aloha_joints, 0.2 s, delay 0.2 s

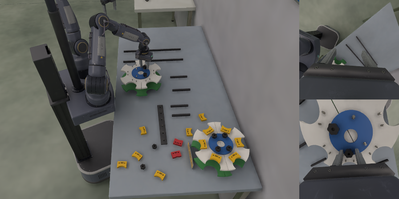R joints -65 62 -58 97 38 56 135, 442 -7 967, 0 0 -100, -68 73 0, 37. L joints 20 0 8 85 -20 91 -80, 365 388 1222, 0 0 -100, 92 39 0, 81. Torso joints 574. Base. Camera -81 -1185 2036, 29 61 -74, 90 -44 -1
[0.342, -0.004, 0.139, 1.491, -0.347, 1.580, -1.388, 0.74, -1.142, 1.083, -1.009, 1.690, 0.657, 0.970, 2.355, 0.34, 0.574, 0.000, 0.000, 0.000]

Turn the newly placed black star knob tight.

[0.342, -0.004, 0.139, 1.491, -0.347, 1.580, -1.388, 0.74, -1.030, 0.964, -0.803, 1.685, 0.410, 0.890, 1.635, 0.34, 0.574, 0.000, 0.000, 0.000]
